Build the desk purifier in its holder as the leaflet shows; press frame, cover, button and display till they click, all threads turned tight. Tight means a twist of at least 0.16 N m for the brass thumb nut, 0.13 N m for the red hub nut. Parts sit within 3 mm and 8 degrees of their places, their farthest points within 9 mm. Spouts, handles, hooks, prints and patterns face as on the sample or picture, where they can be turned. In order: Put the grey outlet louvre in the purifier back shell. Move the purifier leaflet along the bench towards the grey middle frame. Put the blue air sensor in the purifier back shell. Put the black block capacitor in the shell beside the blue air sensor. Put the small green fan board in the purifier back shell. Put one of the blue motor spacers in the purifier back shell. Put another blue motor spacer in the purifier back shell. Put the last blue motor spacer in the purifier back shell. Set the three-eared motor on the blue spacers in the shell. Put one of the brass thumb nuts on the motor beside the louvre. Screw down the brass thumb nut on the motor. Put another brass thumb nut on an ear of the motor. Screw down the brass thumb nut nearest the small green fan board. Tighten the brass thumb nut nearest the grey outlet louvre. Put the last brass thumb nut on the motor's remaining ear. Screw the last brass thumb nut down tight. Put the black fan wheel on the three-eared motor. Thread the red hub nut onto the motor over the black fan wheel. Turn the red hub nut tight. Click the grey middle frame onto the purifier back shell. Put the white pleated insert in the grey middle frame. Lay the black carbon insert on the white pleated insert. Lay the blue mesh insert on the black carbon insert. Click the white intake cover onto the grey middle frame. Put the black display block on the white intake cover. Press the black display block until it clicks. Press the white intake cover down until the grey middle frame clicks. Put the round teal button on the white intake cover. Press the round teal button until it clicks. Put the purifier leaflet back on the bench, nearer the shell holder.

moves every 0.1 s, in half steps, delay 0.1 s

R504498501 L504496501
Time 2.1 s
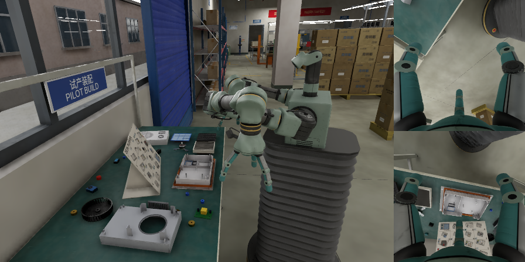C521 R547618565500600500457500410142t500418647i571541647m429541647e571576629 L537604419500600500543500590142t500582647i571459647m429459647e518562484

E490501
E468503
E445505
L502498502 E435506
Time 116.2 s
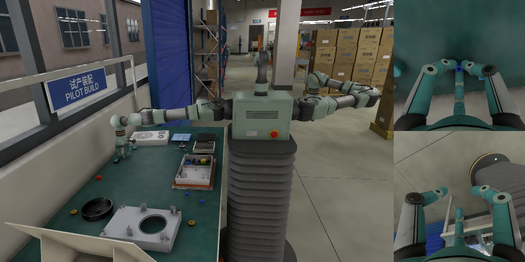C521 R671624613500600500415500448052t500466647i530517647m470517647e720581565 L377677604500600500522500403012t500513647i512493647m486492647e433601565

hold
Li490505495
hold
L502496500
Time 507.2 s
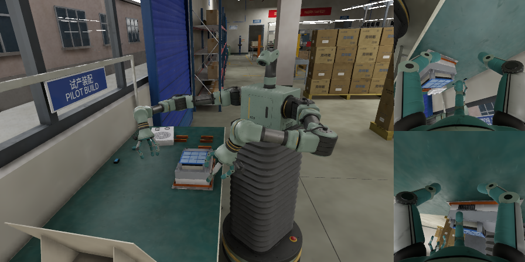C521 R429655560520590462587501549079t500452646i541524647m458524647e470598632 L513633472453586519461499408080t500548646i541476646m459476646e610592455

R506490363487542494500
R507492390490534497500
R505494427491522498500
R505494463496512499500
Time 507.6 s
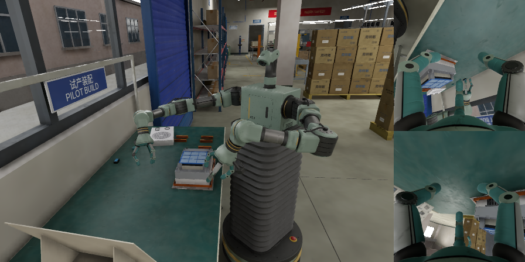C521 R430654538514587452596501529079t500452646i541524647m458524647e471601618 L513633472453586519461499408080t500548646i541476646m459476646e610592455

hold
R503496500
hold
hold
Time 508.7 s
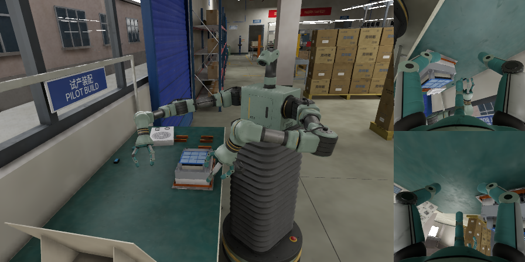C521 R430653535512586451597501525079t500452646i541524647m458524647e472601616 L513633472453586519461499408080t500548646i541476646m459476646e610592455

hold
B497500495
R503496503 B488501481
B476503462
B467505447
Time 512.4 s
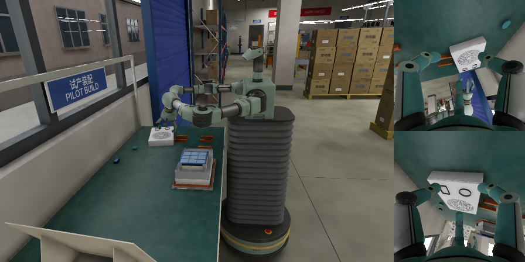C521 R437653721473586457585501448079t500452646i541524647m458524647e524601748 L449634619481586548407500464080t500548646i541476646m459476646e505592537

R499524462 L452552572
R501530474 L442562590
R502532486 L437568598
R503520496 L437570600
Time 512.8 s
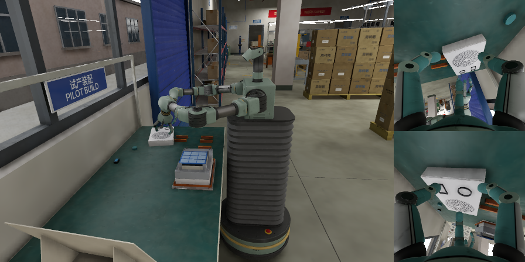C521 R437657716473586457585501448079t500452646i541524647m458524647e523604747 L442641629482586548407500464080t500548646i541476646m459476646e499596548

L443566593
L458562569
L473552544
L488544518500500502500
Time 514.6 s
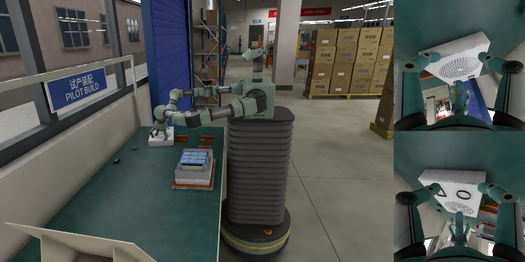C521 R437660715473586457585501448079t500452646i541524647m458524647e524605746 L430660647482586547407500464080t500548646i541476646m459476646e494606571

R568492564507544495500i498499500m503499500 L562468432490500497500
R589490586509558493500t500504499i495497499m505497499 L586458409485500494500
R605490600509570491500t500501500i500501500m500500501 L602450391483498492500
R609490606509574491500m499500500 L609448382481498490500
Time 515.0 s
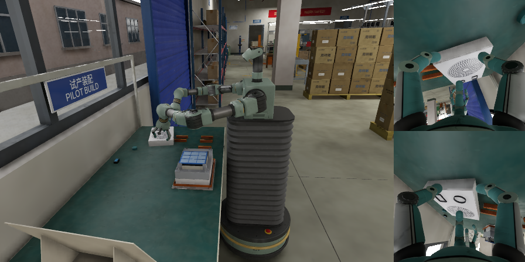C521 R444659724467588466574501432072t500455646i538522647m462522646e534605758 L438656639482589543407499464080t500548646i541476646m459476646e496603560

R612490607509576489500i502501500 L610448380481498490500
R610490610507578487500 L610448380479500490500
R610490610506578485500 L612450380479500490500
R608490612504578485500 L612448378479500490500
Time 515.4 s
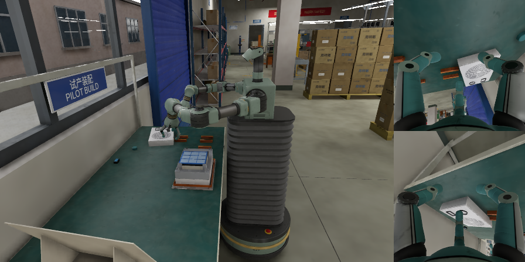C521 R460658740462591483544502410072t500456646i538522646m461522647e552603772 L453649622485593534407499463080t500548646i541476646m459476646e503594541

R608490612502576486500 L612448378479500490500
R608490612502576486500 L612448378481500490500
R608490612500576484500 L611448380481500490500
R608490612498576484500 L611448380480500488500
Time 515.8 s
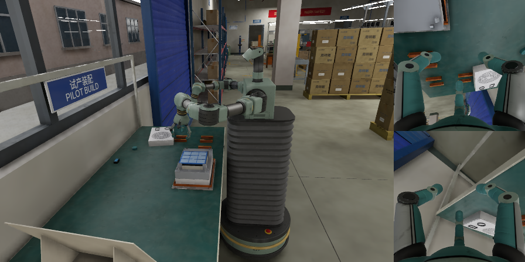C521 R480657761467594503497502400073t500456646i539522646m461522646e567599779 L473640600490597522407499463080t500548646i541476646m459476646e514586525

R606490612496576484500 L611448380478500488500
R606492614496578484500 L611448380478500488500
R606492614494578487500 L611450382479500490500
R608492614492576487500 L605452387481500490500
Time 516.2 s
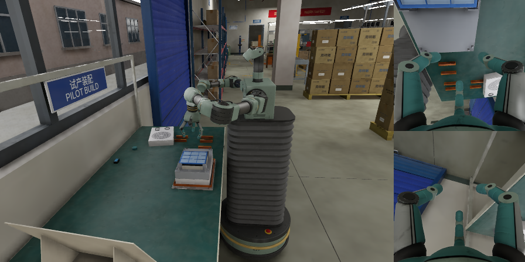C521 R497656780479597513455503411073t500456646i539522646m461522646e580596782 L491632580495599511407499462080t500548646i541476646m459476646e528581512

R608490614491576489500 L589460405483500492500
R609490616491576489500 L568468427487500493500
R607490616491576489500 L541480457
R607492616489576489500
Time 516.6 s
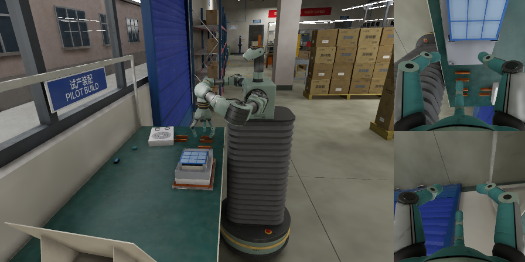C521 R515655799492599515422503438073t500456646i539522646m461522646e590593784 L506625563498600502407499462080t500548646i541476646m459476646e543579503

R607492616487576491500
R609490616487576493500
R606490614487576495500
R604490610488572497500
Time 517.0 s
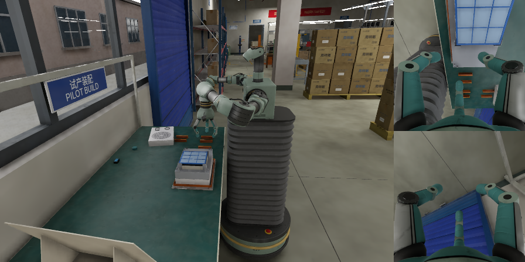C521 R532654818502600508403504476073t500456646i539522646m461522646e595592784 L508624561500600500407500462080t500548646i541476646m459476646e545579502

R590492592490562499500
R569492570492548499500
R543494541496530500500
hold
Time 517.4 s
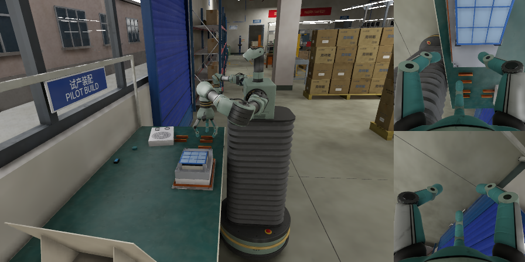C521 R548653835505600500401505513073t500456646i539522646m461522646e594592784 L509624561500600500407500462080t500548646i541476646m459476646e545579502

R509496505
hold
hold
hold
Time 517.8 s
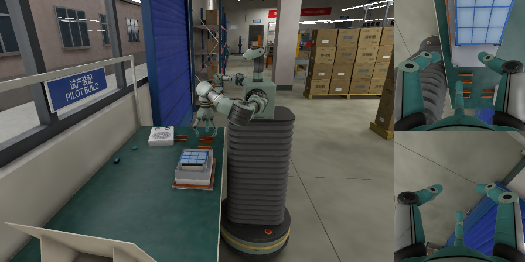C521 R550653837505600499402505519073t500456646i539522646m461522646e592592784 L508624561500600500407500462080t500548646i541476646m459476646e545579502

hold
hold
R500496496
L500500496
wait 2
L502498498
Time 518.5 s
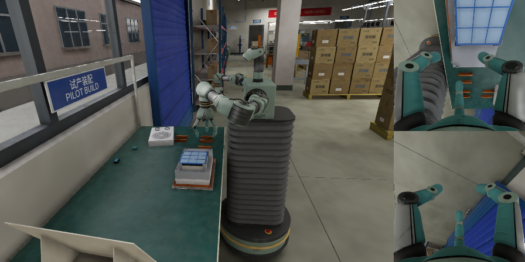C521 R550653837505600499402505519073t500456646i539522646m461522646e592592784 L508624561500600500407500462080t500548646i541476646m459476646e545579502

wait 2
B499501504
B495504515
B490508532
B484512549
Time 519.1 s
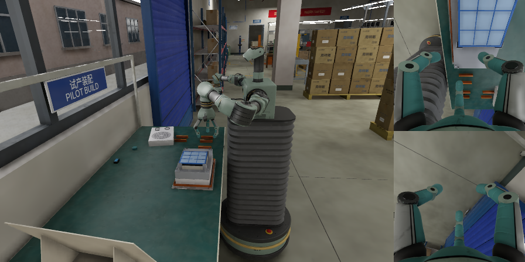C521 R545654835505600499401505516073t500456646i539522646m461522646e591592783 L511624558500600499408500460080t500548646i541476646m459476646e547579501

B480515562
B477517569
B477518572
B477517570
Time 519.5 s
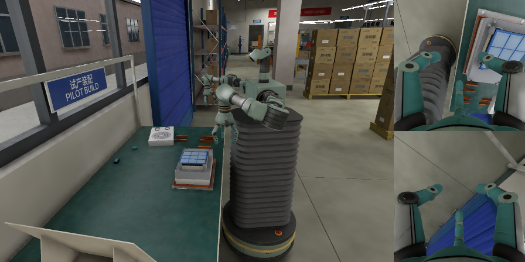C521 R520652815505600500400505499073t500456646i539522646m461522646e575592774 L535624536500600500417500444080t500548646i541476646m459476646e578579488

B479515564
B483512553
B488509538
B494505521
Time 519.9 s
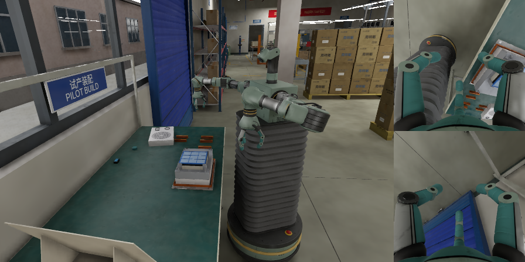C521 R498652792505600501402505482073t500456646i539522646m461522646e558592759 L560624520499600500427500431080t500548646i541476646m459476646e613579479

B501504512
B509507517
B516513533
B523520550
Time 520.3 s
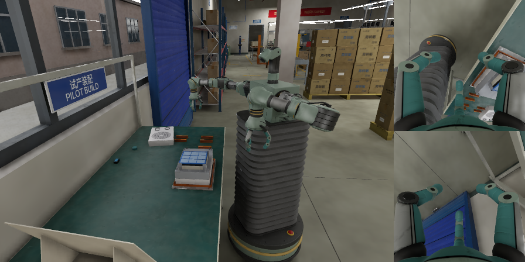C521 R492653786505600501403505478073t500456646i539522646m461522646e551592754 L565624517500600499430499428080t500548646i541476646m459476646e621579477

B529525563
B533529570
B533530573
B532529570
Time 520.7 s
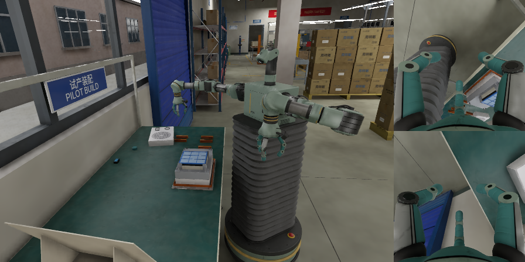C521 R458653750505600502408505462073t500456646i539522646m461522646e524592729 L575624496500600500443500418080t500548646i541476646m459476646e638579467

B528525563
B523520550
B515513535
B508506517
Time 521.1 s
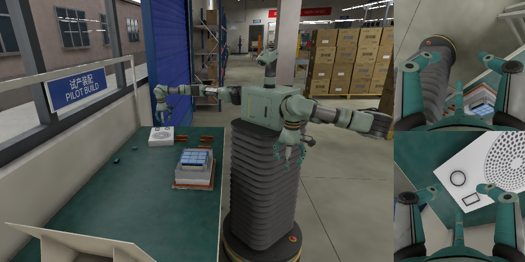C521 R429653702504600503417505445073t500456646i539522646m461522646e498592697 L592625475500600500460500408080t500548646i541476646m459476646e658579460

hold
hold
hold
hold
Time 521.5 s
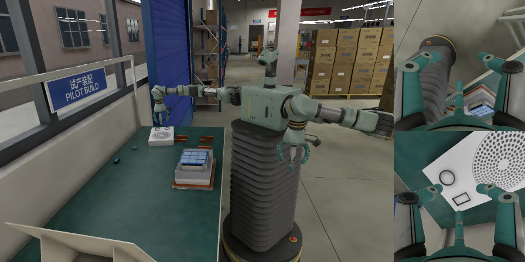C521 R427653700504600503417505444073t500456646i539522646m461522646e495592692 L594624475500600499461499408080t500548646i541476646m459476646e661579459

hold
hold
hold
hold
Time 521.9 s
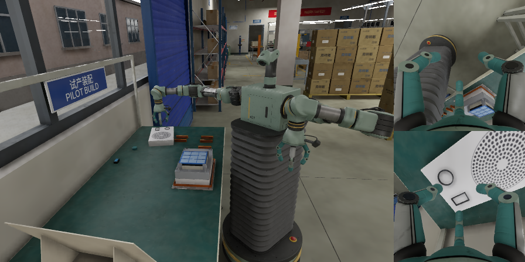C521 R426653698504600503418505444073t500456646i539522646m461522646e494592691 L593624474500600500461500408080t500548646i541476646m459476646e661579459

hold
hold
hold
hold
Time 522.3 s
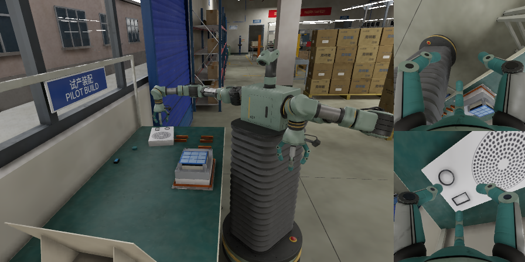C521 R427653699504600503418505444073t500456646i539522646m461522646e495592691 L593624475500600500461500408080t500548646i541476646m459476646e661579459

R503506492
R504516488
R506524489
R505524494
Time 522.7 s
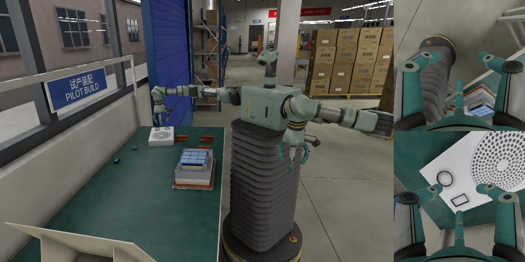C521 R427655698504600503418505444073t500456646i539522646m461522646e495592691 L593624475500600500461500408080t500548646i541476646m459476646e661579459

R504516498
R504508498
hold
hold
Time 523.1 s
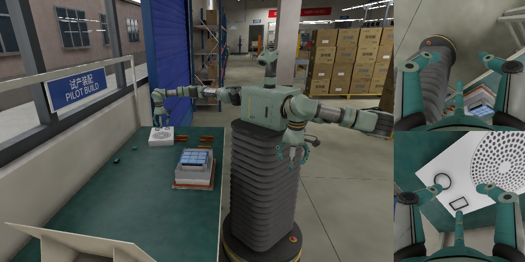C521 R427658697504600503418505444073t500456646i539522646m461522646e495593691 L593624475500600500461500408080t500548646i541476646m459476646e661579459

hold
R502508501
R503520502
R503528502
R503530502
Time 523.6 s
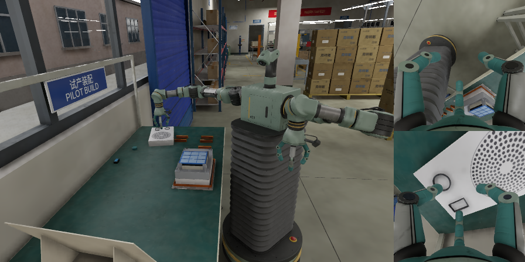C521 R427660697504600503418505444073t500456646i539522646m461522646e495594691 L593624475500600500461500408080t500548646i541476646m459476646e661579459

R503524500
R503518500
R501512498
R503510500
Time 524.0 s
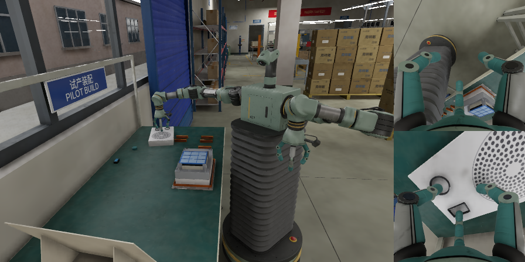C521 R427664698504600503418505444073t500456646i539522646m461522646e494595691 L593624475500600500461500408080t500548646i541476646m459476646e661579459

R503506500
R503502500
hold
hold
hold
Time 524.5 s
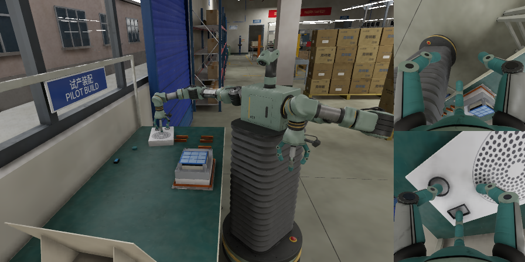C521 R427666698504600503418505444073t500456646i539522646m461522646e494595690 L593624475500600500461500408080t500548646i541476646m459476646e661579459

R496500482500504500500
R489502466500510500500
R482502445500512500500i500501501
R478502434501514498500m501502501
R476504427i501502501
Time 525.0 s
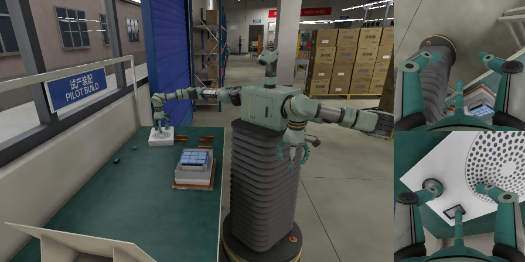C521 R425666694504600503415505447072t500455646i538521646m461521646e493596689 L594624475500600500461500408080t500548646i541476646m459476646e661579459

R477504426501508498500
R480504425500506500500i502503501
R484504424
R486504425500504500500m501502500
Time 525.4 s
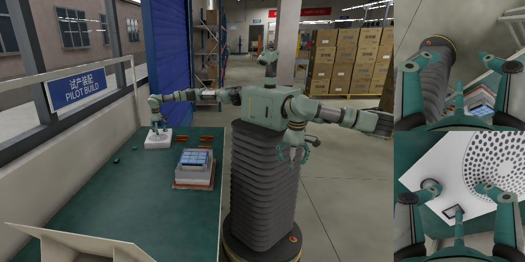C521 R422666683504600503413505452072t500455647i537521646m461522647e489598684 L594624474500600500461500408080t500548646i541476646m459476646e661579459

R488504424498504499500i503504501
R491504421498506499500
R495504422
R498504422501506498500m501501500
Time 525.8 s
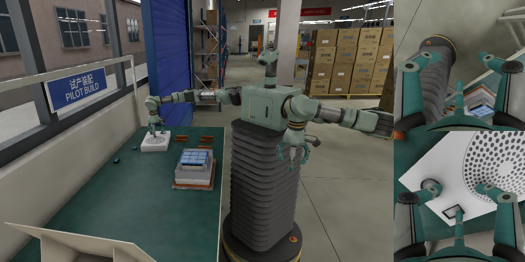C521 R419666671504600502411505454072t500455646i537522647m461522647e486599679 L594624474500600500461500408080t500548646i541476646m459476646e661579459

R502504423i504504500
R508504422501506498500i504503501
R515504423500506500500i505503501
R523504426500506500500i505503501m502501500
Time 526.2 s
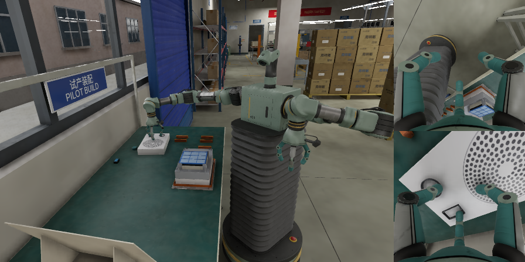C521 R419666658504600503410505456072t500456646i537522646m461523646e484600676 L594624474500600500461500408080t500548646i541476646m459476646e661579459

R530504430500506500500i505503501
R538504433501506498500m502500500
R544504438501506498500i506502501m501499501
R550504443501506498500
